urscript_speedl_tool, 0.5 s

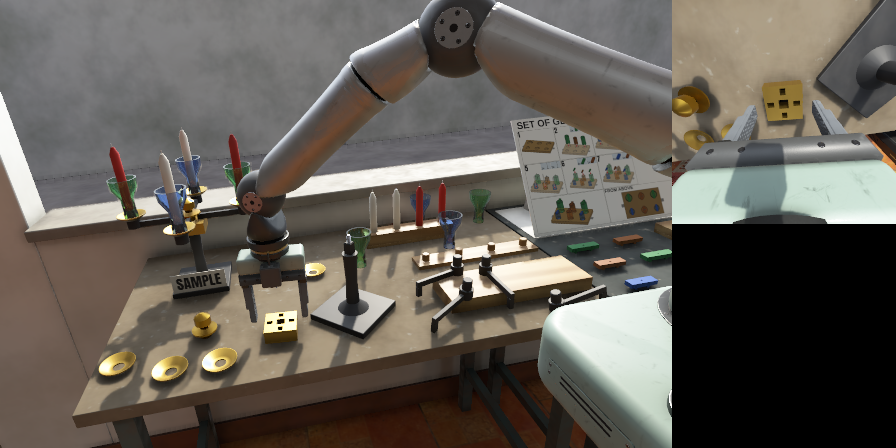R -135 441 641, 0 100 0, 100 0 8, 80. Base. Camera 488, -3 40 92, 100 7 0

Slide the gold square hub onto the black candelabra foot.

speedl(in_tool([0.003, 0.000, 0.055, 0.00, 0.00, 0.00]), a=5)
rq_move(70)
set_base([0.000, 0.000, 0.000])
